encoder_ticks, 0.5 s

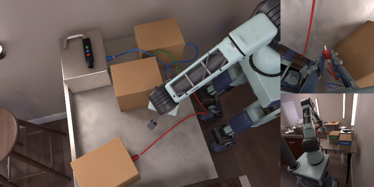R joints -27 35 -14 95 -6 64 -41, 490 71 967, -15 -28 -95, 85 -52 2, 19. Torso joints 370. Base. Camera 638 401 1853, -7 -42 -90, -97 25 -4
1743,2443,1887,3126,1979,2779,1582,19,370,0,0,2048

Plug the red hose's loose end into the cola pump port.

1790,2257,1843,3178,2053,2843,1693,0,370,0,0,2048
